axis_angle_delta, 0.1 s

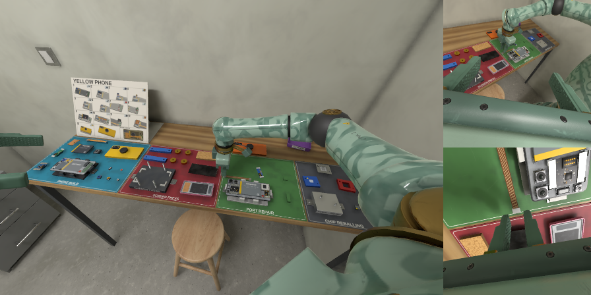R 506 -273 40, -1 -1 -100, -78 62 0, 22. L 453 142 372, 1 -92 -39, -99 -5 9, 110. Base. Camera 126 -41 568, 64 -37 -67, -50 -87 0

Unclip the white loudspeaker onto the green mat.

right position: -1.6 -1.1 1.5; rotation: 0.44 0.86 -0.24 0.1
left position: 0.0 0.0 0.0
base: 0.0 0.0 0.0
